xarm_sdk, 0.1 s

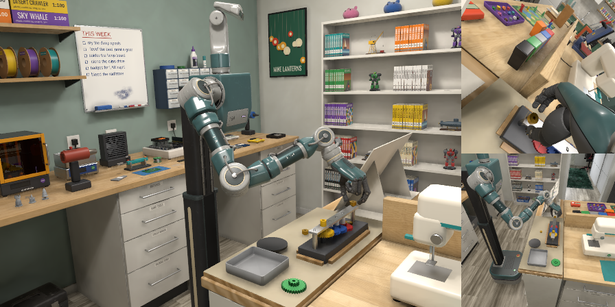R 564 18 125, -1 1 -100, 100 2 -1, 32, tips 15 23 125, 24 70 125, 7 70 125, -10 40 66, -21 39 60. Base. Camera 990 -1192 550, -59 78 -20, 80 60 -5
arm.set_servo_cartesian([564.4, 18.0, 125.1, -179.4, -0.3, 90.9])
arm.set_gripper_position(284)
arm.move_thumb(14.9, 23.1, 124.6)
arm.move_index(24.2, 70.2, 125.3)
arm.move_middle(6.7, 70.1, 125.3)
arm.move_ring(-10.0, 40.3, 66.4)
arm.move_little(-21.1, 39.2, 59.7)
base.move(0.0, 0.0, 0.0)

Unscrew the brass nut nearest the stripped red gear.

arm.set_servo_cartesian([564.3, 18.5, 123.3, -179.6, 0.7, 64.5])
arm.set_gripper_position(268)
arm.move_thumb(15.0, 25.6, 124.6)
arm.move_index(24.2, 68.2, 125.3)
arm.move_middle(6.7, 68.1, 125.3)
arm.move_little(-21.7, 39.3, 59.2)
